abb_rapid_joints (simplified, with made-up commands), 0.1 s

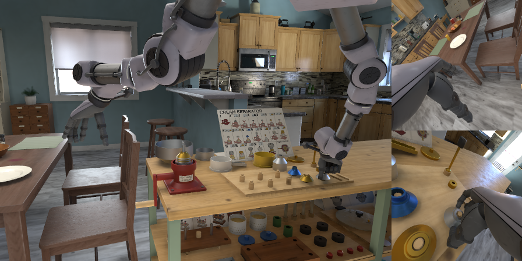R joints -33 31 44 -19 -25 139, -13 -672 822, 7 -1 -100, -27 -96 -1, 29, tips 16 16 110, 24 77 111, 5 44 70, -11 41 62, -27 38 56. L joints 34 -19 55 157 54 -167, 641 -27 1046, 0 0 -100, -100 0 0, 96, tips 15 12 123, 26 -105 124, 5 -106 125, -16 -106 122, -40 -102 103. Torso joints 712. Base. Camera -33 564 1241, 45 -87 -19, -89 -46 0
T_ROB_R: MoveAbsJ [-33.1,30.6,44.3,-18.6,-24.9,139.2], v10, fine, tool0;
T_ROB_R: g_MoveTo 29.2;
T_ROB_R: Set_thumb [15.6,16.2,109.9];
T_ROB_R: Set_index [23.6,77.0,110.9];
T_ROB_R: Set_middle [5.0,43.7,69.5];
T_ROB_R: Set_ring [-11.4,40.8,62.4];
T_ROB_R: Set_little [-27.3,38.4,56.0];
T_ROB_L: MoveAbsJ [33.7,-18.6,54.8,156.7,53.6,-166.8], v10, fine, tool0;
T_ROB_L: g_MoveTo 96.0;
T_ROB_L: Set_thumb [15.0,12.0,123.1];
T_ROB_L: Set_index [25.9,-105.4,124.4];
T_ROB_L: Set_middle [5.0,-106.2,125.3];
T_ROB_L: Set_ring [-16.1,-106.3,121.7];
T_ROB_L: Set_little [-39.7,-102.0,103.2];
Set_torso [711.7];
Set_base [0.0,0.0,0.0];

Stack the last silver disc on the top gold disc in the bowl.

T_ROB_R: MoveAbsJ [-35.3,31.4,48.0,-16.5,-26.8,138.3], v150, fine, tool0;
T_ROB_R: g_MoveTo 13.5;
T_ROB_R: Set_thumb [16.2,19.9,108.9];
T_ROB_R: Set_index [23.7,73.6,109.7];
T_ROB_R: Set_middle [5.0,43.7,68.4];
T_ROB_R: Set_ring [-11.4,40.2,61.0];
T_ROB_R: Set_little [-27.1,38.6,55.6];
Set_base [0.1,-0.1,0.0];
